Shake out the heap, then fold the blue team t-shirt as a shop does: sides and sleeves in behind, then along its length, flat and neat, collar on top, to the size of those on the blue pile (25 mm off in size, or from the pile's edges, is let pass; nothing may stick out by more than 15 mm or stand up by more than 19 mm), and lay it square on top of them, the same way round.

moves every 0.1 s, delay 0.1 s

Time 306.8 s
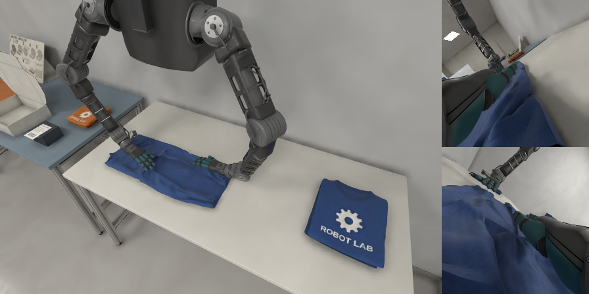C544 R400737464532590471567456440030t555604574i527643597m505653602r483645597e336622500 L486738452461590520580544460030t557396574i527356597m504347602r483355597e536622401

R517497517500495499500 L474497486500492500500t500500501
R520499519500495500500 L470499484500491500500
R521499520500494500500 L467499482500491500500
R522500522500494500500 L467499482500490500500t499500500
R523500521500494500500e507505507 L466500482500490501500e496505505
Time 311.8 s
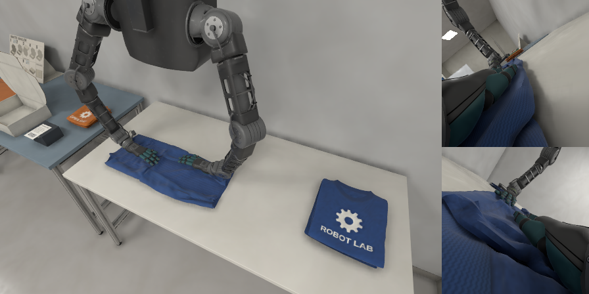C544 R398748476537590476575456450030t555604574i527643597m505653602r483645597e344629498 L467748463461590520579544458030t555396575i527356597m504347602r483355597e521634412

R500504500
hold
hold
Lt500499500
hold
hold
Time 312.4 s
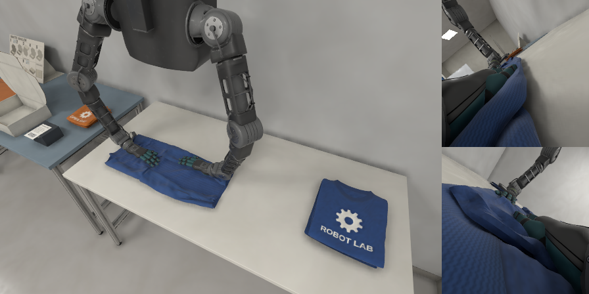C544 R398749476537590476575456450030t555604574i527643597m505653602r483645597e345630497 L467749463461590520579544458030t556396575i527356597m504347602r483355597e520634412

Lt501500499
Lt500500499
R500500500
R500495500e501495502 L501495500e503495502
R500487500t499500500e501487502 L501486500t500500501e503486502
R500480501t498501500e501480502 L501479501e501479500
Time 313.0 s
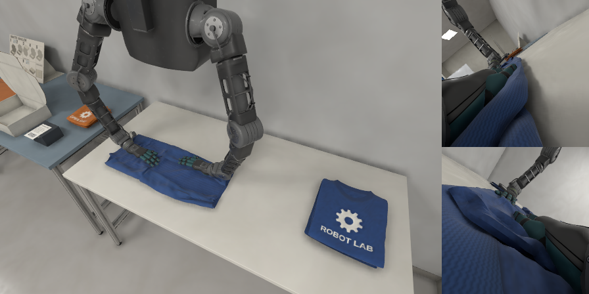C544 R398747476537590476575456450030t555604574i527643597m505653602r483645597e345627498 L467748463461590520579544458030t555396574i527356597m504347602r483355597e521631412

R500476500t499501500e499477501 L499476500e501477499
R500477500e500478500 L499477500e500478500
R500483499t502500500e503483499 L501483500t501500500e498482502
R501492500e503492499 L501492500e498491502
Lt499500500
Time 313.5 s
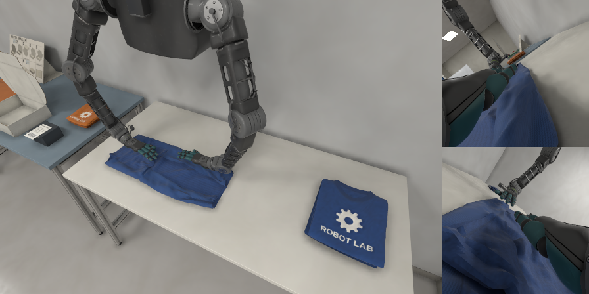C544 R398736476537590475575456450029t555604574i527643597m505653602r483645597e346617498 L467737463461590520579544458030t556396574i527356597m504347602r483355597e521622413

Rt501499500 Lt497499500
hold
Rt499500500 Lt499500500
R499499500t499500500
R498496498501502500500 L500496497501496499500t502501500
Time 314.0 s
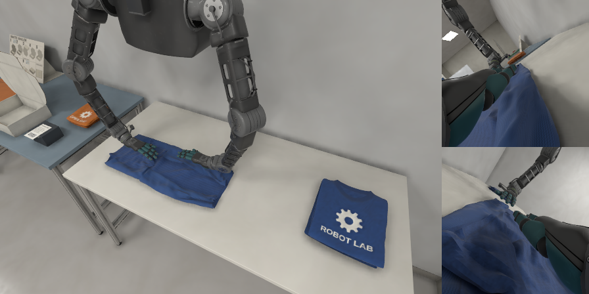C544 R398736476537590476575456450030t556604574i527643597m505653602r483645597e345617498 L467737463461590520579544458029t554396574i527356597m504347602r483355597e521622412

R497493495502505501500 L501492494501492498500t501500500
R497490493503506501500 L502490493501490497500
R497489492503507501500 L502489493502489497500
R496487491502507501500 L501488492502488498500
R496487491502508501500 L501487491501487497500
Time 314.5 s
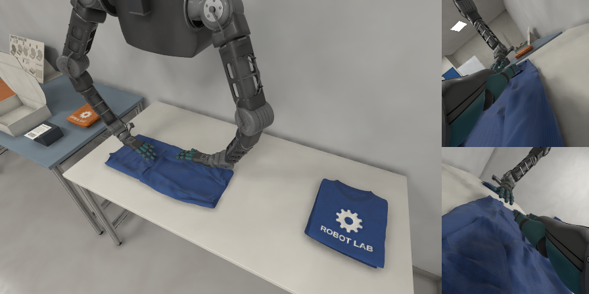C544 R396732473533591476570460441030t555604574i527643597m505653602r483645597e338612501 L468732460462591517587541472030t556396574i527356597m504347602r483355597e530618411

R495487490503508501500 L501487492501487497500
R496486490504508501500 L500486491502486497500
R495485488504509501500 L499486490502485496500
R496485489504510502500 L498485490502485496500
R497486488503510502500 L498485490502484496500
